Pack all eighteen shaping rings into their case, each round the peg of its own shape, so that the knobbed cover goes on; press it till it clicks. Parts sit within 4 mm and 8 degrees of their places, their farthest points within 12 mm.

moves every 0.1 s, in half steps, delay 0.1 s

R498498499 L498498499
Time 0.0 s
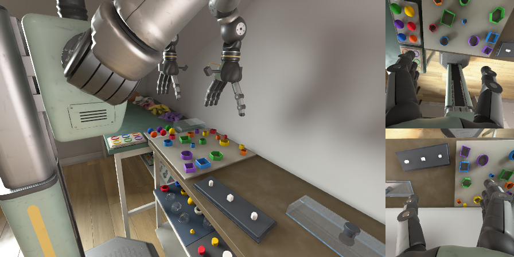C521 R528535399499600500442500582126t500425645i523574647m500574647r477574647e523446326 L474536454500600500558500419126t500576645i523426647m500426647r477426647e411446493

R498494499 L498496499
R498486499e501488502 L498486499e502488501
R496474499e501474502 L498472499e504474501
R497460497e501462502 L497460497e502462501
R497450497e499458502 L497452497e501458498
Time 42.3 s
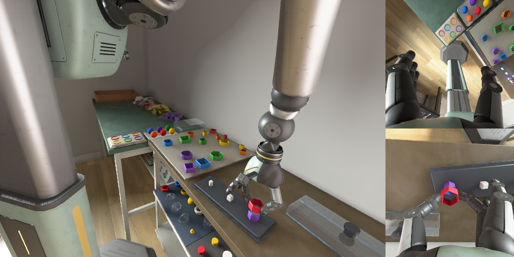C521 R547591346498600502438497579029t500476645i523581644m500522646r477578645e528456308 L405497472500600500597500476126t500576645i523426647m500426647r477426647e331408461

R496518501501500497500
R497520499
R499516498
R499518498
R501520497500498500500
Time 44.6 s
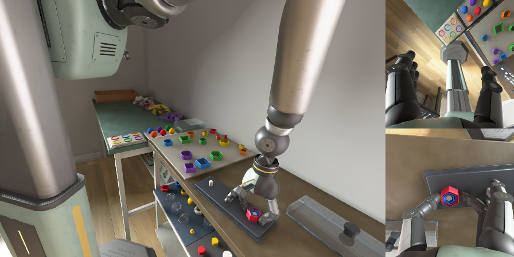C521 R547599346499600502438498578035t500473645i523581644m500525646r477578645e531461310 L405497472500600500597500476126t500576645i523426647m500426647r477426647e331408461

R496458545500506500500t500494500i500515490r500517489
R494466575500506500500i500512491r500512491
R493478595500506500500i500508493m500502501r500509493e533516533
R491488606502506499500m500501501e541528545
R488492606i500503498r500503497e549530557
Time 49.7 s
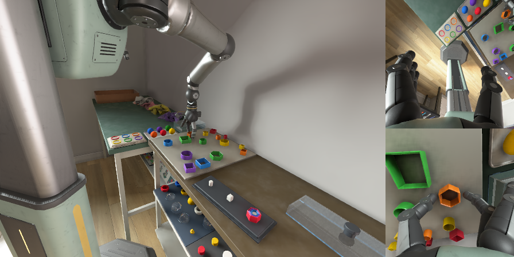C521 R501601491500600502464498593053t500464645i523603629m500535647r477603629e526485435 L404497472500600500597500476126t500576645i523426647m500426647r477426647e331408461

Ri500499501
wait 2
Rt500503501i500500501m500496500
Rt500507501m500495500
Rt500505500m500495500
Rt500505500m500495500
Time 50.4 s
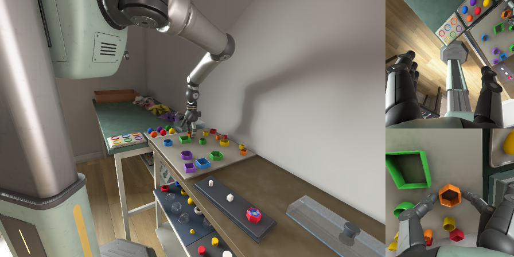C521 R501601491500600502464498593048t500466645i523603628m500532647r477603629e526485435 L404497472500600500597500476126t500576645i523426647m500426647r477426647e331408461

Rt500506500m500495500
Rt500502499i500499501m500497499
Rt500506499i500497502m500492498r500497503
Rt500508498i500494505m500487497r500494505
R501490497t500509498i500494505m500487497
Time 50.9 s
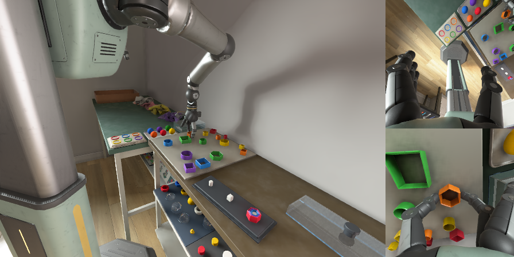C521 R501601491500600502464498593038t500471645i523603629m500527646r477603629e526485435 L404497472500600500597500476126t500576645i523426647m500426647r477426647e331408461

R499472496t500509498i500494505m500487497r500494505
R507458488500498500500t500510498i500494505r500494505
R519452474500496500500i500494505r500494505
R534460449500496500500i500493505r500493505
R548470428500494500500t500509498i500493505m500486496
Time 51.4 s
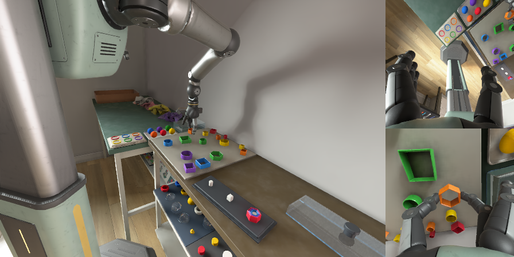C521 R503594488500600502463498593036t500473645i523595635m500526647r477594636e531481432 L404497472500600500597500476126t500576645i523426647m500426647r477426647e331408461

R556482411i500493504
R557488408500494500500i500493504r500497502e554482425
R553494408500494500500i500494503r500496502e546484424
R551498407500494500500i500494503e541488421
R549498403498494501500i500494503
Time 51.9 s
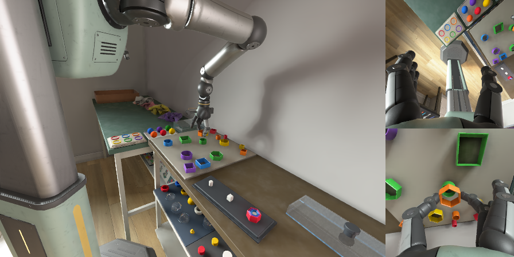C521 R517589466499600503458497591036t500473645i523585642m500526647r477588641e547475411 L405497472500600500597500476126t500576645i523426647m500426647r477426647e331408461

R547496403500496500500i500495502r500496502
R544498400499496498500
R542500399499494498500i500498501r500495502
R540498400500494500500
R537498399500494500500r500497501
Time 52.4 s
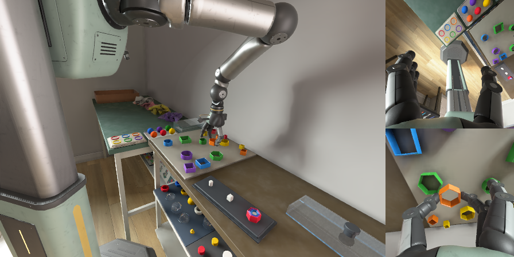C521 R529589440499600502453498588036t500473645i523578645m500526647r477582644e556473384 L405497472500600500597500476126t500576645i523426647m500426647r477426647e331408461

R534498399497494499500r500498501
R531500397497496499500
R528498396500496500500
R527498394500494500500
R526498393499494498500e471488397
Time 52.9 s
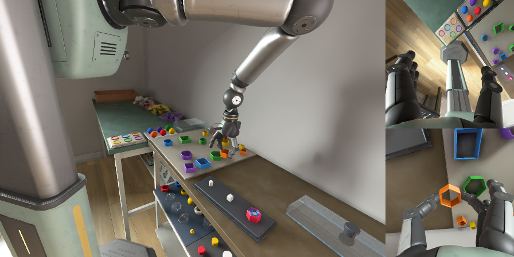C521 R538589412499600502449498586036t500473645i523578645m500526647r477578645e555470355 L405497472500600500597500476126t500576645i523426647m500426647r477426647e331408461

R521498393499496498500e465490399
R518498395500496500500
R516498392500494500500
R513498391500494500500e450474416
R510498391500494500500e447476422
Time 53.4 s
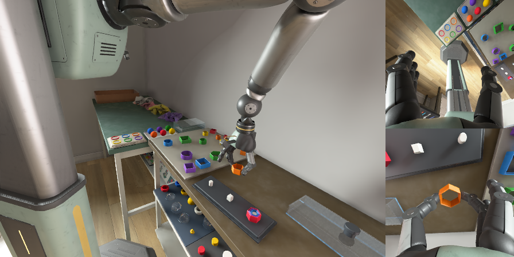C521 R544589387499600502445498584036t500473645i523578645m500526647r477578645e545466328 L405497472500600500597500476126t500576645i523426647m500426647r477426647e331408461

R508498395500494500500e447474434
R506500391e451472443 Le503500501
R505498401499496498500e456472455
R501500413499494498500e463476465
R499504436500494500500e473488477
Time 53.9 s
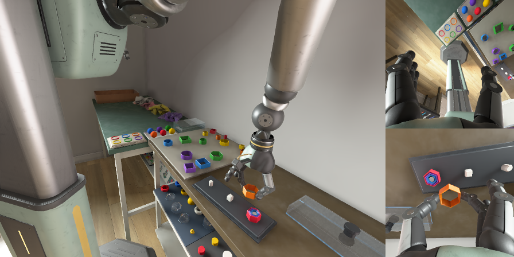C521 R547589358499600502442498581036t500473645i523578645m500526647r477578645e531458310 L405497472500600500597500476126t500576645i523426647m500426647r477426647e331407461

R498506463500494500500e489494490
R498508482e500500500
R499506491e500504500
hold
hold
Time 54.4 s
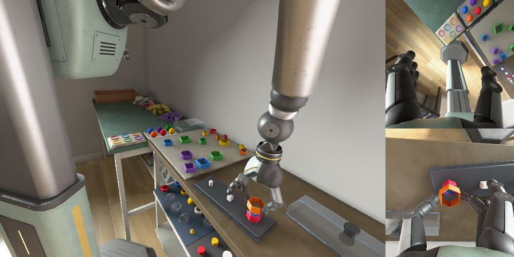C521 R547591346499600502438498578036t500473645i523578645m500526647r477578645e527457307 L405497472500600500597500476126t500576645i523426647m500426647r477426647e331408461

hold
hold
hold
hold
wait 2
R497500499
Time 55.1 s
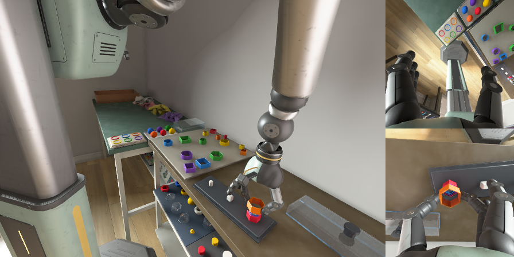C521 R547591346499600502438498578036t500473645i523578645m500526647r477578645e527457307 L405497472500600500597500476126t500576645i523426647m500426647r477426647e331408461

hold
R497498499
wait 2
R496508498
R497516499
R500518500
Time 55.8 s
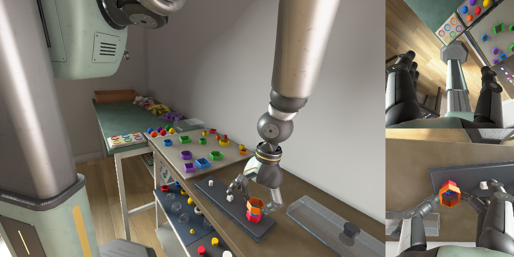C521 R546592346499600502438498578036t500473645i523578645m500526647r477578645e528457307 L405497472500600500597500476126t500576645i523426647m500426647r477426647e331408461

R499516498
R499518498
R501520497
R501520497
R498520497e504518502
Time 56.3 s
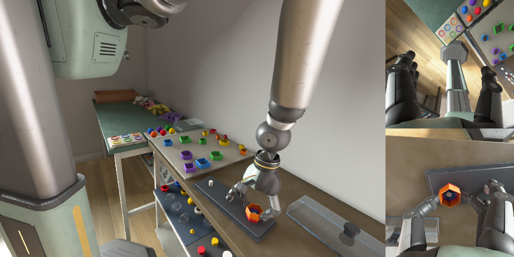C521 R547597346499600502438498578036t500473645i523578645m500526647r477578645e530461309 L405497472500600500597500476126t500576645i523426647m500426647r477426647e331408461

R497512499
R499504498
hold
hold
hold
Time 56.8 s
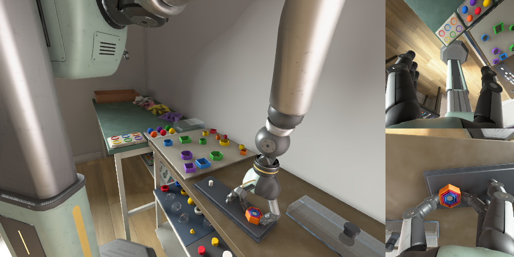C521 R547600346499600502438498578036t500473645i523578645m500526646r477578645e531463310 L404497472500600500597500476126t500576645i523426647m500426647r477426647e331408461

Rt500504499m500493499
R499500498t500499500m500499500
Rm500501500
Rt500499500
Rt500499500m500501500
R497496499
R496480501t500494500i500502499m500504500r500502499
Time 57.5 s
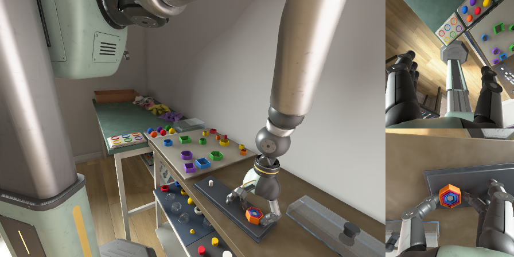C521 R547600345499600502438498578039t500471645i523578645m500528647r477578645e531463310 L405497472500600500597500476126t500576645i523426647m500426647r477426647e331408461

R495464503t500491500i500513493m500508500r500513493
R497456521t500491500i500516491m500508500r500514492
R497458547501504502500t500494500i500518488r500514492
R499468575501506502500i500513491r500513491
R498478597500504500500i500509493r500510492e536520536
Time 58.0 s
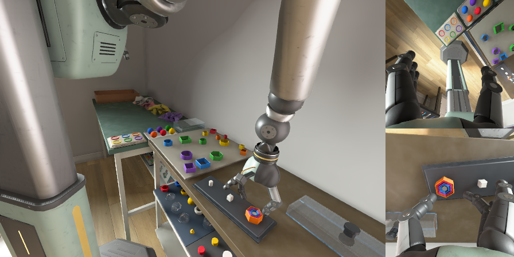C521 R547592351499600502439498579055t500463645i523593637m500536647r477591638e530459309 L405497471500600500597500476126t500576645i523426647m500426647r477426647e331408461

R499488608500504500500i500505496r500506494
R499494608500506500500r500504496
R497496609500506500500r500504496
R496498608500504500500i500501499r500504496
R497498609502504499500
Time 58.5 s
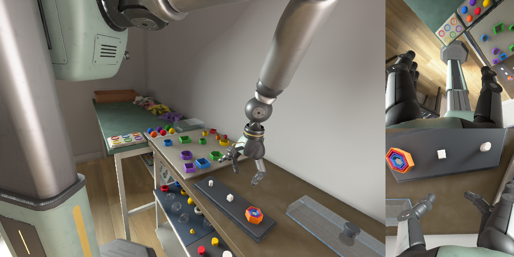C521 R547589379498600502443498582057t500462645i523602630m500537647r477598633e543464324 L405497472500600500597500476126t500576645i523426647m500426647r477426647e331409460

R498498606502506499500
R498498606500506500500
R496498608500504500500r500506494
R496498608500504500500e525510605
R496496608500504500500e520506608
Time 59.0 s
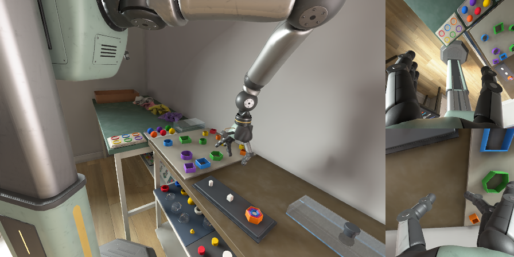C521 R547589408499600502446498584057t500462645i523602629m500537647r477598633e554470350 L405497472500600500597500476126t500576645i523426647m500426647r477426647e331409460

R498498606500504500500r500504496e513504611
R497498605500506500500
R498496606502506499500
R497498605502504499500
R497502605500504500500
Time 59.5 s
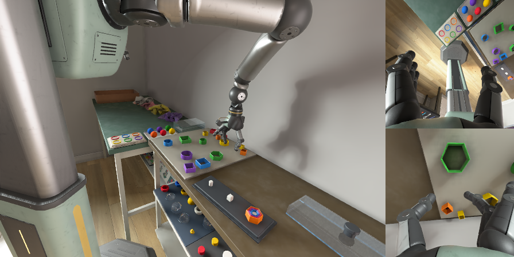C521 R547589438499600501451498587057t500462645i523602629m500537647r477599633e556472378 L405497472500600500597500476126t500576645i523426647m500426647r477426647e331408461

R497504605500506500500r500504496e476508606
R495504591
R496506574502504499500
R496512545503506501500
R498516523r500504496
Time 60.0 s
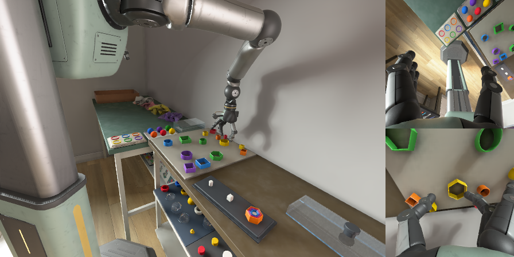C521 R547590462499600501454498589057t500462645i523602629m500537647r477598633e551475403 L405497472500600500597500476126t500576645i523426647m500426647r477426647e331408461

R500510507500502500500
hold
R499498498
Rr500504496
hold
